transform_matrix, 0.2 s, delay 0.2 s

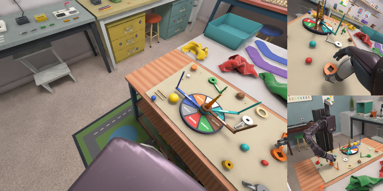R 458 -386 49, -23 19 -95, 63 78 0, 56, tips 13 5 104, 20 73 105, 5 73 105, -8 33 55, -18 33 50. Base. Camera 106 38 520, 43 32 -85, 59 -80 0
matrix: -0.743 0.627 -0.234 0.458 0.598 0.779 0.190 -0.386 0.301 0.001 -0.954 0.049; gripper: 0.056; thumb: 0.013 0.005 0.104; index: 0.020 0.073 0.105; middle: 0.005 0.073 0.105; ring: -0.008 0.033 0.055; little: -0.018 0.033 0.050
base: 0.000 0.000 0.000

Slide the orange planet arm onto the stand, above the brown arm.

matrix: -0.745 0.624 -0.235 0.457 0.597 0.781 0.183 -0.386 0.298 -0.004 -0.955 0.021; gripper: 0.045; thumb: 0.013 0.010 0.104; index: 0.020 0.067 0.105; middle: 0.005 0.068 0.105; little: -0.018 0.032 0.049
